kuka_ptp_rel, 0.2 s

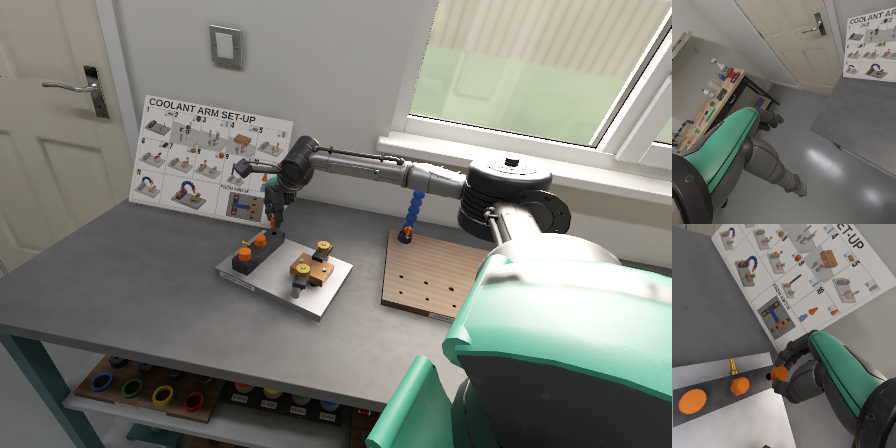R joints 107 77 -105 87 64 -54 50, 579 -511 93, 0 0 -100, 87 -49 0, 18, tips 14 28 124, 24 60 125, 6 62 126, -10 43 56, -22 42 51. L joints 122 -4 -48 55 50 -112 45, 555 -38 488, 0 0 -100, -100 0 0, 96, tips 15 12 123, 21 -106 124, 4 -106 125, -13 -107 122, -28 -104 102. Torso joints 199. Base. Head -53 26. Camera 135 -74 487, 45 -72 -53, -79 -60 14

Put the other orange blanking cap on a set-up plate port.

R: PTP_REL {A1 -0.45, A2 -0.50, A3 -0.17, A4 -0.25, A5 -0.32, A6 0.20, A7 0.48}
R: GRIP(2.9)
L: PTP_REL {A1 0.00, A2 -0.01, A3 -0.01, A4 -0.08, A5 -0.01, A6 0.05, A7 -0.05}
